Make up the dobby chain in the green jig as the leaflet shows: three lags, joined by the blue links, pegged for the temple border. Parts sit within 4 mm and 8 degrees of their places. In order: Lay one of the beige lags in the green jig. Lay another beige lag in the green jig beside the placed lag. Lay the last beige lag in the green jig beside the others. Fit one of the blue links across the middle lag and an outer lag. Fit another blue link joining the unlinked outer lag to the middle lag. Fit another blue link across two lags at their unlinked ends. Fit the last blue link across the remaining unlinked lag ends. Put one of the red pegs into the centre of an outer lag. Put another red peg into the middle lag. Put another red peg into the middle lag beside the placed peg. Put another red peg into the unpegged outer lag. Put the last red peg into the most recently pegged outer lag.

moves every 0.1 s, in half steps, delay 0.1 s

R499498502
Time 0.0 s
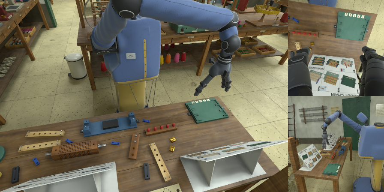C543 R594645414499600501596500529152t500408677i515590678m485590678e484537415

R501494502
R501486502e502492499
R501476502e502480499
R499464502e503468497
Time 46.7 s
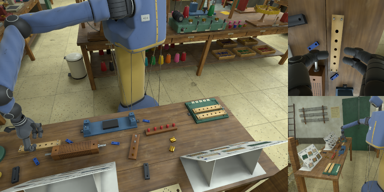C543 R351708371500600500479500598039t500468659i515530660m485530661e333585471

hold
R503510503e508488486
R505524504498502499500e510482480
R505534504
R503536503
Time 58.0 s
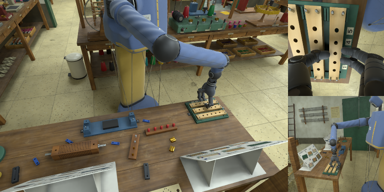C543 R613714458500600500477500597028t500472659i515523660m485523660e524584416

hold
hold
Rt500497501
R499488502t500496502
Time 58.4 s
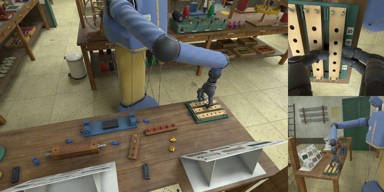C543 R613715458500600500477500597034t500470658i515527660m485527660e524584416

R499468502
R490446497t500500501i500501500m500501500
R471430491500502500500t500503500
R446430486500506500500t500504499i500495500m500495500e446452471
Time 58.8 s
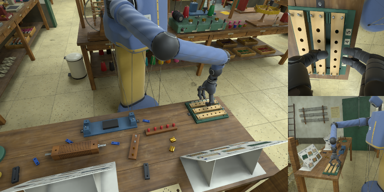C543 R612707457500600500477500597037t500467659i515527660m485527660e523581415

R422442476502510501500t500507499i500495500m500495500
R407458469502512501500i500495500m500495500
R402472466501512502500i500496500m500496500e403478462
R399482467499512502500t500503500m500497500e411452471
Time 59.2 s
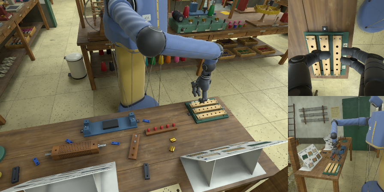C543 R595696451501600500485500599025t500474658i515522660m485522660e507573408

R397486467499512502500t500503500e411450477
R395490466499514502500t500504500e397474475
R395492466501514502500t500501499i500498499m500498499e392496477
R394494463502512501500t500502500i500499500m500499500e388498483
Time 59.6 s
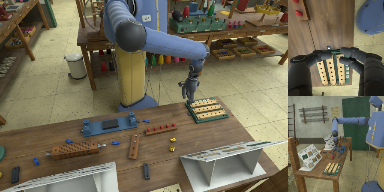C543 R573694444501600499494501600019t500478659i515520660m485520660e487565402

R395500466502512501500t500501500i500499500m500499500
R397498467499512502500i500500501m500501501
R397500467499512502500m500501500
R397502467499512502500e383506500
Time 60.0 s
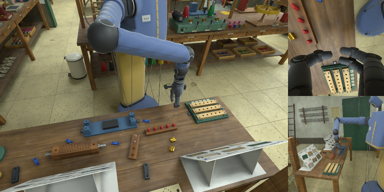C543 R550694436501600500503500600017t500479658i515519660m485519660e462564399

R395506466499514502500e379506505
R395510466500514500500e381506512
R397516467500512500500
R401518468499512502500e381530520
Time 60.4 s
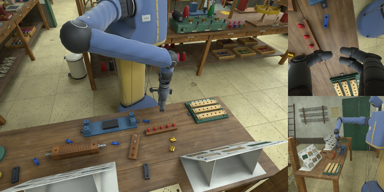C543 R528696428501600500513500599018t500479658i515519660m485520660e437566400

R403530468499512502500e388536524
R416538472499510502500
R437544479500508500500
R462546488500506500500
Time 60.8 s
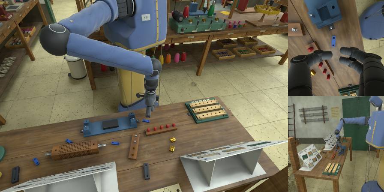C543 R509703422500600500520500598018t500479658i515519660m485520660e415571404

R481534494
R496520501
R499506502
hold
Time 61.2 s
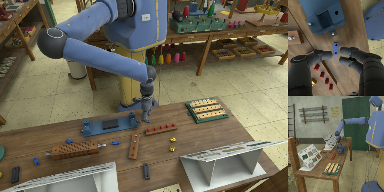C543 R505710420500600500522499598018t500479658i515519660m485520660e410575406

hold
hold
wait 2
R503496503
hold
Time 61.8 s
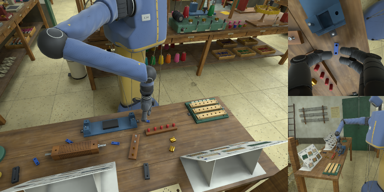C543 R505710420500600500522500598018t500479658i515519660m485520660e410576406

hold
hold
R503512503
R503528503499502502500
